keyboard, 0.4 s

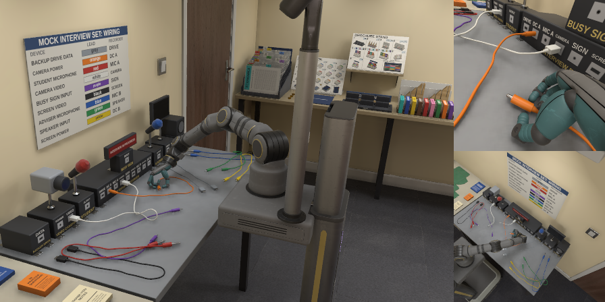R -249 808 1616, 14 84 -53, -97 0 -25, 13, tips 15 22 90, 14 57 91, 5 37 62. Base. Camera 806, 1 36 93, 100 -4 0

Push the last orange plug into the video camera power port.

> x7 thumb 0 5 0 index 0 -5 0
